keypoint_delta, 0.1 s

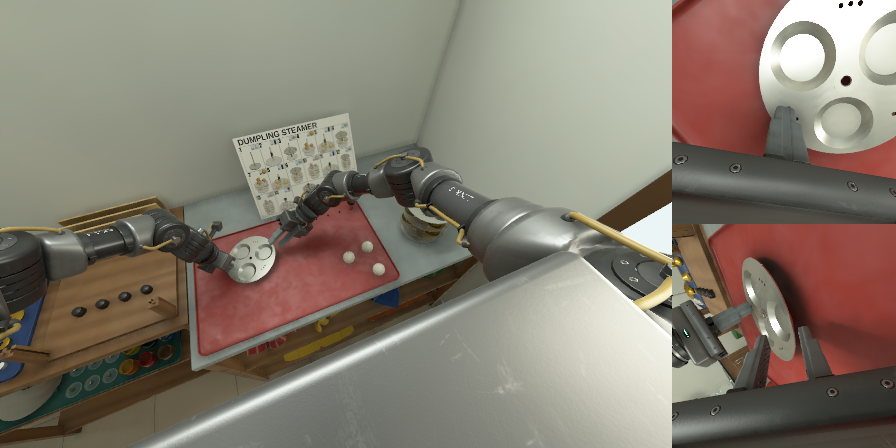R -196 685 418, -70 64 -33, 57 77 27, 33. L -352 722 351, 8 98 19, 92 0 -39, 0. Base. Head -22 54. Camera 746, 0 81 58, 100 0 0

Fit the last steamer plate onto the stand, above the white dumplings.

R489510495 L501504500504500499496500502 B500500500 E500500
